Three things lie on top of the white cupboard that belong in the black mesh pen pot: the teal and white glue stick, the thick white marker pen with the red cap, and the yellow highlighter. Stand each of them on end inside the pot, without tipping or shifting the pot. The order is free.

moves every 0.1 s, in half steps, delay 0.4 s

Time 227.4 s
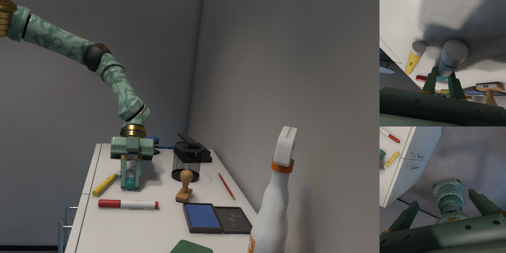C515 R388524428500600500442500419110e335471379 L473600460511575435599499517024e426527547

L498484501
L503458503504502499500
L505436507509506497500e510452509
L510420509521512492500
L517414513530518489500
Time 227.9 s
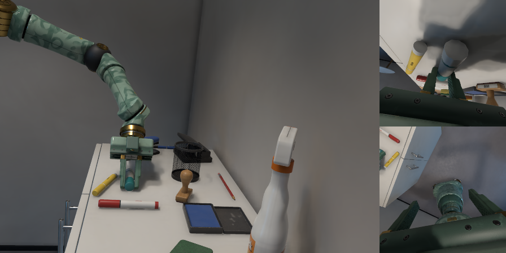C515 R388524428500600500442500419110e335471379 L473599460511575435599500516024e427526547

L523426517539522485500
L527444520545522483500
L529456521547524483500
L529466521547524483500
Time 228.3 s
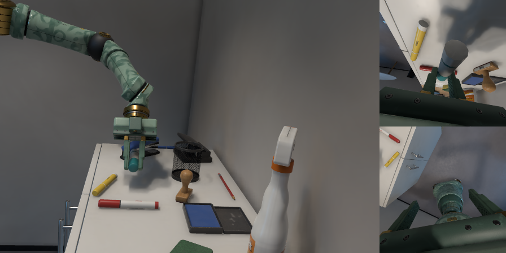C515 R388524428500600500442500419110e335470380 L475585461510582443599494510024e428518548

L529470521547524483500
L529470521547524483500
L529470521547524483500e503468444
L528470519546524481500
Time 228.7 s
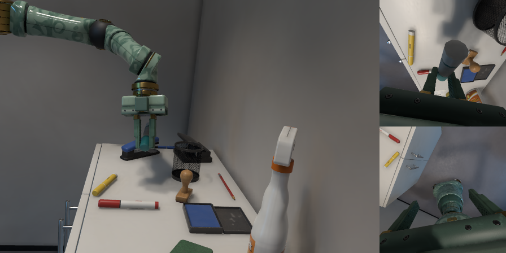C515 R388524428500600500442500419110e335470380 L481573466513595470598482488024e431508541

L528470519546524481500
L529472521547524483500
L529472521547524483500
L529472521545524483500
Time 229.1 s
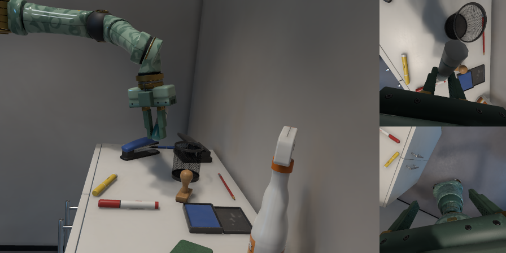C515 R388524428500600499442500419110e335471380 L489566471525597505589479461024e433500527

L529470521544524482500
L527472520544524482500
L523476517539522485500
L518480515532516488500
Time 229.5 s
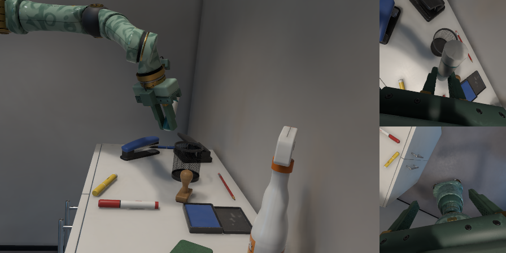C515 R388524428500600499442500419110e335470380 L494560475538588528579485441024e432498519

L512486510520510491500
L506492504509506497500
L501496502504502499500
hold
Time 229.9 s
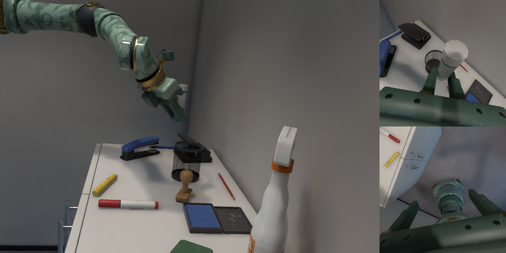C515 R388524428500600500442500419110e335470380 L501554479555569547566498425024e431498512

L498500501
hold
L498500501
L493504498e499496498
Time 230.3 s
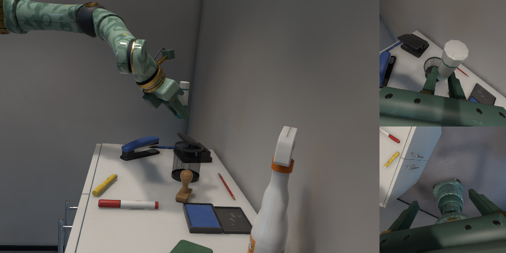C515 R388524428500600500442500419110e335470379 L502553480558565548564501423024e431498512

L485512495e499498498
L472532489498500501500e499506498
L462554484
L464570483
L474580488
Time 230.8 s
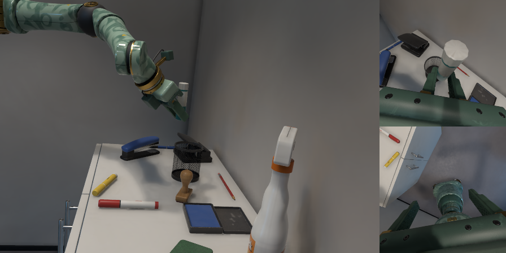C515 R388524428500600500442500419110e335470379 L501554480558565548564500423024e431498512

L485584495
L495584498
L500584500498502501500
L500580500
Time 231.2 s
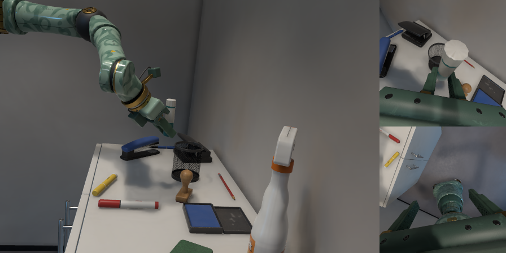C515 R388524428500600500442500419110e335470379 L493569476558566548564500423024e430504509

L499572498
L498562501
L498538501
L499518498
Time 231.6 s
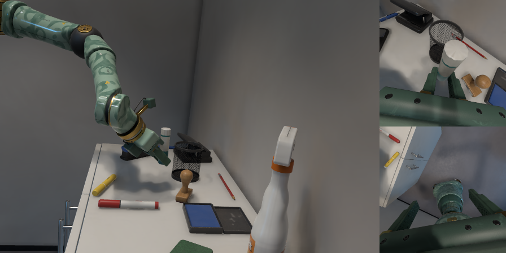C515 R388524428500600500442500419110e335470380 L493588476558566548563500423024e428517504

L500506500
Le500496494
hold
hold
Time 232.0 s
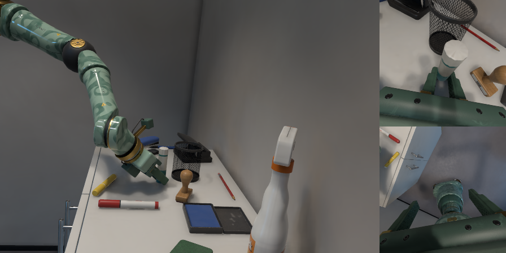C515 R388524428500600500442500419110e335470380 L493598476558566547563500422024e425523501

hold
L498502501
L498506501
L498498501
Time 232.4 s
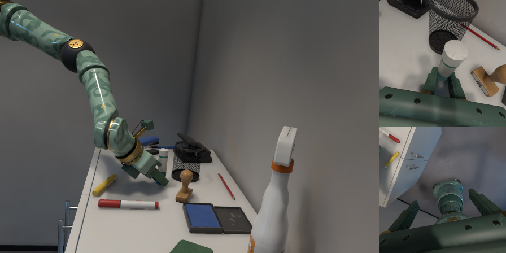C515 R388524428500600500442500419110e335470380 L493598476558566547563500422024e425523500

hold
hold
hold
hold
hold
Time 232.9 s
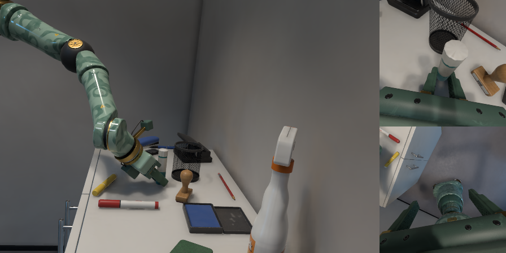C515 R388524428500600500442500419110e335470379 L493598476558566547563500422024e424523500

L500500500500500500520
hold
hold
L500498500
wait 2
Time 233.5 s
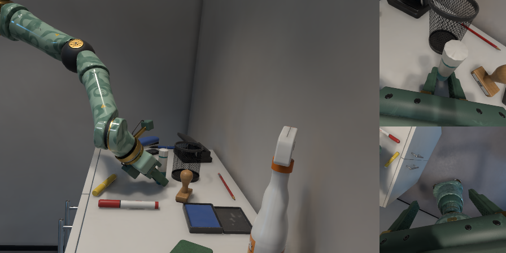C515 R388524428500600500442500419110e335470380 L493598476558566547563500422024e424523500

L498498501
hold
hold
hold
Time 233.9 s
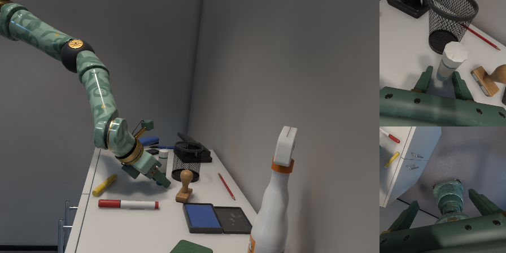C515 R388524428500600500442500419110e335470379 L493598476558566547563500422044e425523500

L500486500
L498470501
L498452501
L499440503
L499438503
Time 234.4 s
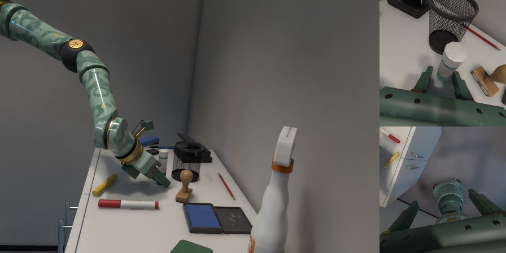C515 R388524428500600500442500419110e335470379 L493598476558566547563500422044e425523500

L500444500
L500464500
L498482501
L501492502
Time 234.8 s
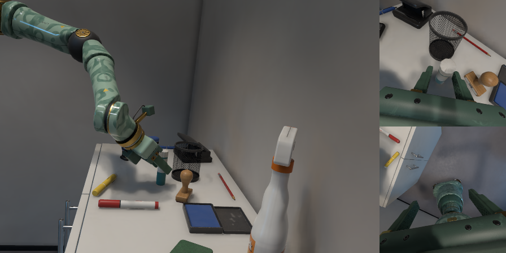C515 R388524428500600500442500419110e335470379 L493585476558566547563500422044e429514506

L501496502
hold
L498500501500500500472
hold
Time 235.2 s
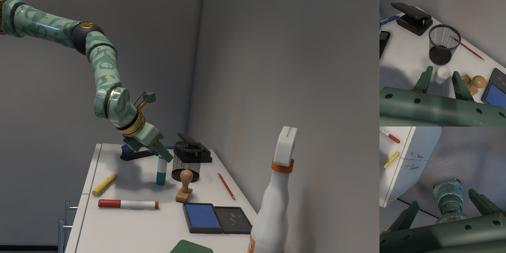C515 R388524428500600500442500419110e335470379 L493580476558566547563500422044e429511507

hold
hold
hold
hold
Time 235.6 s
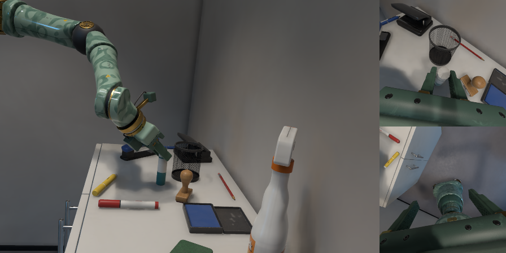C515 R388524428500600500442500419110e335470380 L493580476558566547563500422024e429511507

L500494500
L500486500
L498466501
L498446501e505462509
L500432500
L503426503
L513430506
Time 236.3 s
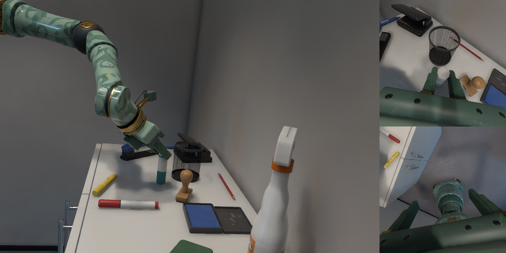C515 R388524428500600500442500419110e335470379 L493578476558566547563500422024e430509508

L523438511502500499500
L532448516
L536458517
L528472511
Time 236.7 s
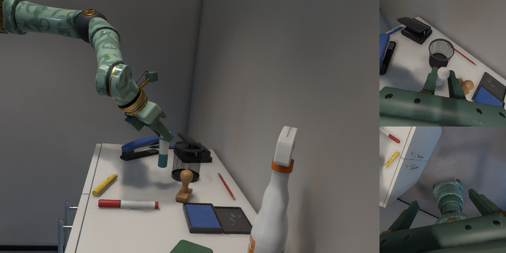C515 R388524428500600500442500419110e335470380 L493565476558567547563500422024e431502511

L515484505499500498500
L505492502
hold
hold
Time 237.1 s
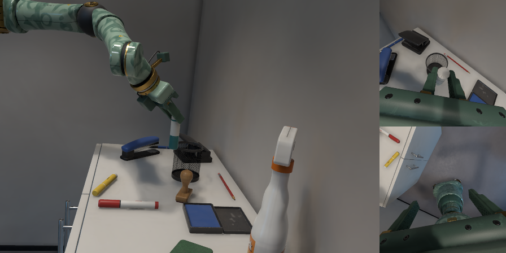C515 R388524428500600500442500419110e335470380 L501553479558566548563500423024e431497512

hold
L501500504
L504500511
L513498525
L525498538
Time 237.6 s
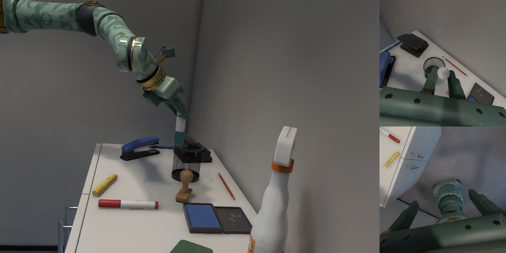C515 R388524428500600500442500419110e335470380 L502552480558566547563500423024e431497512

L531498548
L533498550
L529502543
L520506531501500497500
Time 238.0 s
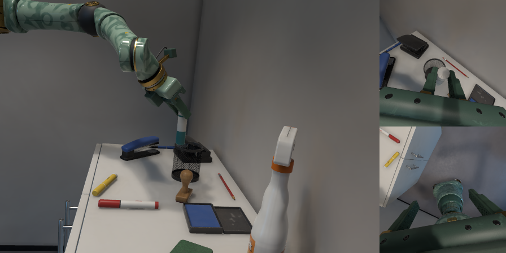C515 R388524428500600500442500419110e335470380 L503552482558566548563500423024e431497514

L510518516e500504500
L502534506
L498548501
L497556499
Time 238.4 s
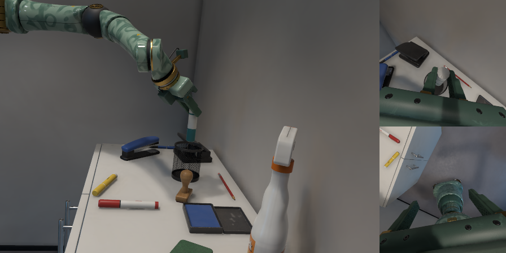C515 R388524428500600500442500419110e335470379 L511553493558566548563500423024e432499520

L498560501
L500558500
L499552498
L497542499
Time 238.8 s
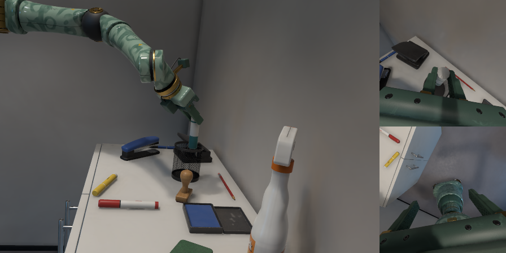C515 R388524428500600500442500419110e335470379 L512560495559565548563500423024e432502519

L498526501
L498510501
L498502501
hold
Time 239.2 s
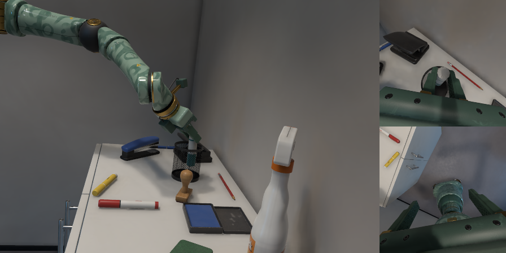C515 R388524428500600500442500419110e335470380 L512574495559565548563500423024e431511515

hold
hold
L500502500
L500506500
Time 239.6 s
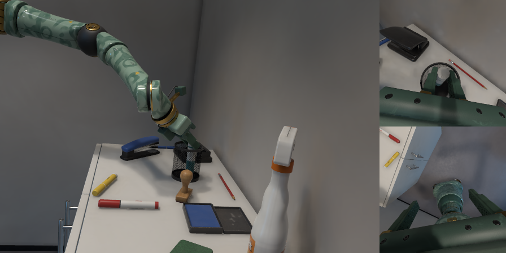C515 R388524428500600500442500419110e335470380 L512577495559565548563500423024e431512514

L497508499
L498508501
L500508500
L500506500
L498498501
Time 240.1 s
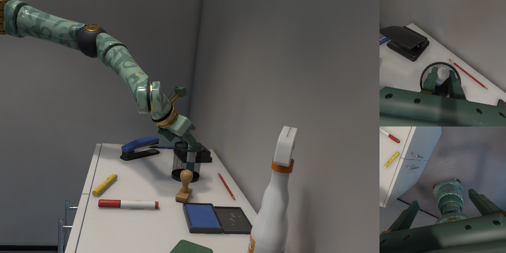C515 R388524428500600500442500419110e335470380 L512577495559565548563500423024e431513514

hold
hold
hold
hold
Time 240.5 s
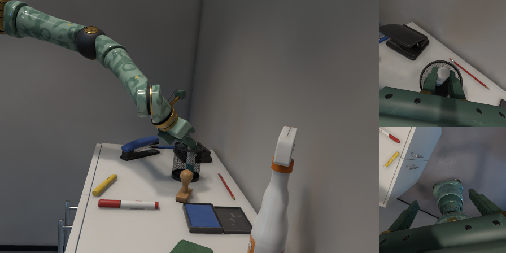C515 R388524428500600500442500419110e335470380 L512579495559565548563500423024e430514513

hold
L500498500500500500510
L500498500500500500507
hold
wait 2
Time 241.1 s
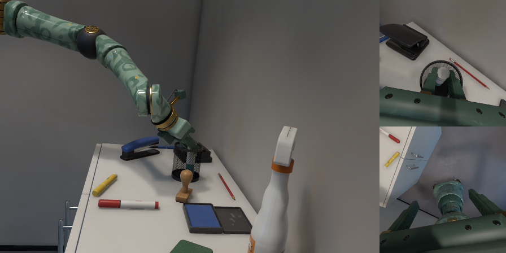C515 R388524428500600500442500419110e335470380 L512579495559565548563500423024e430514513

hold
hold
hold
hold
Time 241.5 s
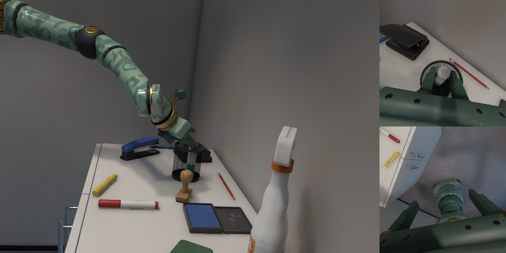C515 R388524428500600500442500419110e335470380 L512579495559565548563500423031e430514513

L498492501
L498482501
L498462501
L498446501
L493446498497498503500
L486456497493494505512
L471476490483490511500
